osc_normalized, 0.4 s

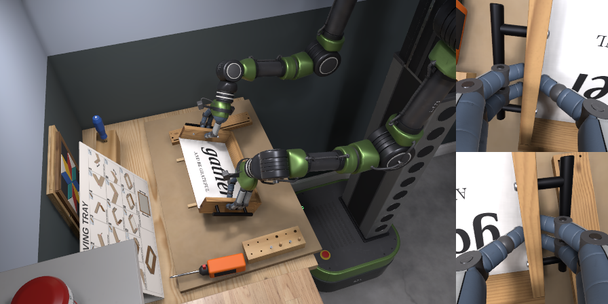R 600 -153 960, 45 -9 -89, -5 -100 7, 9, tips 0 -14 145, 12 12 146, -12 12 146. L 602 150 960, 46 8 -88, 3 -100 -8, 9, tips 0 13 144, 12 -13 146, -12 -13 146. Base. Camera 769 755 1951, -17 -62 -77, -96 29 -3

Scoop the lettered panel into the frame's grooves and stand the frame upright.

[-0.235, 0.085, 0.067, -0.009, -0.291, 0.015, 1.00, 0.000, 0.000, 0.000, 0.000, 0.000, 0.000, 0.000, 0.000, 0.000, -0.244, 0.082, 0.068, 0.006, -0.301, 0.006, 1.00, 0.000, 0.000, 0.000, 0.000, 0.000, 0.000, 0.000, 0.000, 0.000, 0.000, 0.000, 0.000]
